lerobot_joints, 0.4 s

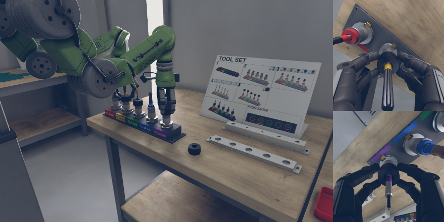R joints -6 -17 35 90 126 140 80, 417 -162 114, 0 0 -100, 62 79 0, 31, tips 19 -24 146, 18 24 146, -18 24 146, -18 -24 146. L joints -19 -11 30 91 125 141 -89, 415 83 115, 0 0 -100, 61 -79 0, 32, tips 19 24 146, 18 -24 146, -18 -24 146, -18 24 146. Torso joints 825. Base. Camera -160 -694 425, 68 63 -38, 67 -75 -4
{"right_j1.pos": -5.9, "right_j2.pos": -17.2, "right_j3.pos": 35.5, "right_j4.pos": 90.5, "right_j5.pos": 126.4, "right_j6.pos": 139.7, "right_j7.pos": 80.4, "right_grip.pos": 25, "right_thumb_x.pos": 18.7, "right_thumb_y.pos": -23.5, "right_thumb_z.pos": 145.7, "right_index_x.pos": 18.4, "right_index_y.pos": 23.7, "right_index_z.pos": 146.1, "right_middle_x.pos": -18.4, "right_middle_y.pos": 23.9, "right_middle_z.pos": 145.8, "right_ring_x.pos": -18.4, "right_ring_y.pos": -23.5, "right_ring_z.pos": 146.0, "left_j1.pos": -18.8, "left_j2.pos": -11.5, "left_j3.pos": 29.8, "left_j4.pos": 91.3, "left_j5.pos": 125.1, "left_j6.pos": 141.5, "left_j7.pos": -88.7, "left_grip.pos": 26, "left_thumb_x.pos": 18.9, "left_thumb_y.pos": 23.7, "left_thumb_z.pos": 145.8, "left_index_x.pos": 18.4, "left_index_y.pos": -24.5, "left_index_z.pos": 146.1, "left_middle_x.pos": -18.4, "left_middle_y.pos": -24.1, "left_middle_z.pos": 145.8, "left_ring_x.pos": -18.4, "left_ring_y.pos": 24.0, "left_ring_z.pos": 146.1, "t1.pos": 824.6, "forward.pos": 0.0, "left.pos": 0.0, "turn_left.pos": 0.0}

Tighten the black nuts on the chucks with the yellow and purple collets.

{"right_j1.pos": -6.0, "right_j2.pos": -21.4, "right_j3.pos": 43.0, "right_j4.pos": 84.7, "right_j5.pos": 129.7, "right_j6.pos": 135.0, "right_j7.pos": 33.8, "right_grip.pos": 27, "right_thumb_x.pos": 18.4, "right_thumb_y.pos": -24.8, "right_thumb_z.pos": 146.5, "right_index_x.pos": 18.4, "right_index_y.pos": 25.5, "right_index_z.pos": 146.6, "right_middle_x.pos": -18.4, "right_middle_y.pos": 25.0, "right_middle_z.pos": 146.6, "right_ring_x.pos": -18.4, "right_ring_y.pos": -25.3, "right_ring_z.pos": 146.5, "left_j1.pos": -18.9, "left_j2.pos": -7.8, "left_j3.pos": 22.3, "left_j4.pos": 96.0, "left_j5.pos": 124.0, "left_j6.pos": 142.8, "left_j7.pos": -40.2, "left_grip.pos": 27, "left_thumb_x.pos": 18.9, "left_thumb_y.pos": 25.7, "left_thumb_z.pos": 146.5, "left_index_x.pos": 18.4, "left_index_y.pos": -24.5, "left_index_z.pos": 146.5, "left_middle_x.pos": -18.4, "left_middle_y.pos": -25.3, "left_middle_z.pos": 146.3, "left_ring_x.pos": -18.4, "left_ring_y.pos": 25.3, "left_ring_z.pos": 146.1, "t1.pos": 828.4, "forward.pos": 0.0, "left.pos": 0.1, "turn_left.pos": 0.0}
